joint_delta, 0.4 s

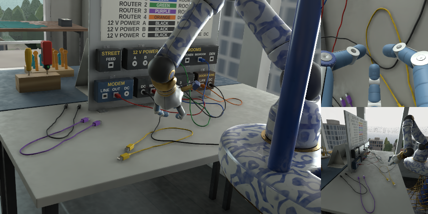R joints -16 43 50 124 102 -80 159, 392 199 915, 53 -47 -71, -54 46 -71, 29, tips 0 -22 147, 20 11 147, -20 11 147. Torso joints 540. Base. Camera -623 746 1315, 85 -42 -32, -42 -90 7

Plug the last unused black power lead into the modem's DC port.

R477511501484511489504499t500500500i500500500m500499499 B500500500
